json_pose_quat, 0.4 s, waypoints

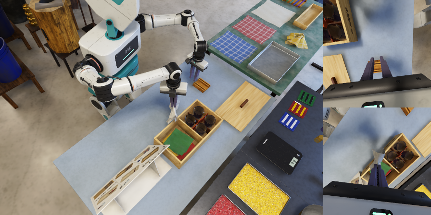R 508 -93 256, 9 3 -100, 92 37 10, 3. L 484 221 158, 1 0 -100, -98 21 -1, 22. Base. Camera 757 -686 1211, -26 48 -84, 85 53 4
{"right": {"position": [0.508, -0.093, 0.256], "rotation": [0.031, 0.559, 0.828, 0.037], "gripper": 0.003}, "left": {"position": [0.484, 0.221, 0.158], "rotation": [0.001, -0.627, 0.779, -0.002], "gripper": 0.022}, "base": [0.000, 0.000, 0.000]}

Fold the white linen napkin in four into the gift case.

{"right": {"position": [0.554, -0.121, 0.258], "rotation": [0.059, 0.630, 0.773, 0.055], "gripper": 0.000}}
